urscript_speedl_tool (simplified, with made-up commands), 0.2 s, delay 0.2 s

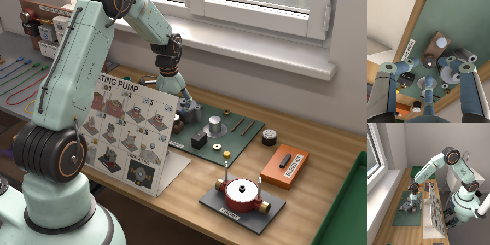R -92 846 1214, 0 100 0, 54 0 84, 47, tips 0 -32 147, 27 16 147, -27 16 146. Base. Camera 936, -4 59 80, 100 7 0

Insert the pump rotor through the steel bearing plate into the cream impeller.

speedl(in_tool([-0.001, 0.011, 0.080, 0.00, 0.00, 0.00]), a=5)
rq_move(169)
set_thumb([0.000, 0.000, 0.000])
set_index([0.000, 0.000, 0.000])
set_middle([0.000, 0.000, 0.000])
set_base([0.000, 0.000, 0.00])
